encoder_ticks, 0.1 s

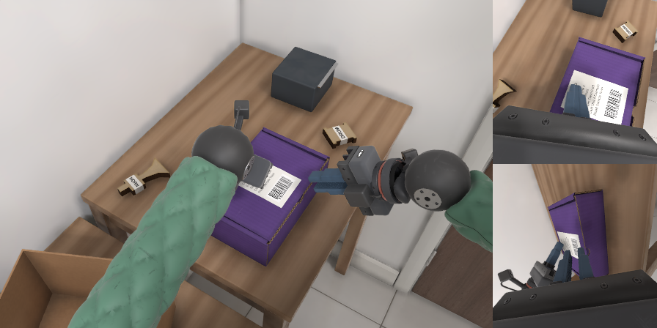R joints -22 15 -6 128 14 -49 87, 559 -215 116, 79 23 -57, -55 -16 -82, 13. L joints 38 21 -69 100 34 -59 2, 685 -153 91, 33 -50 -80, -90 -41 -12, 0. Torso joints 900. Base. Camera 264 225 764, 48 -44 -76, -66 -75 1
1801,2216,1979,3506,2206,1490,3042,13,2479,2286,1259,3184,2439,1381,2069,0,900,0,0,2048

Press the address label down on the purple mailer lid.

1783,2274,2025,3541,2269,1478,3052,53,2481,2288,1260,3198,2438,1366,2077,0,899,0,0,2048
